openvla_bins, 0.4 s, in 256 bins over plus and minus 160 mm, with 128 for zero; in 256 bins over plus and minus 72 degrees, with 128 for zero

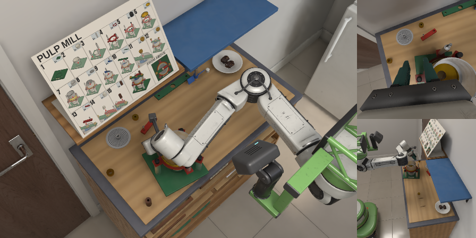R -102 85 1310, -31 5 95, 84 -45 30, 36. Base. Camera 1359, 0 -53 -85

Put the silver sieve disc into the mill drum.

85 132 197 125 120 110 97 128 128 128
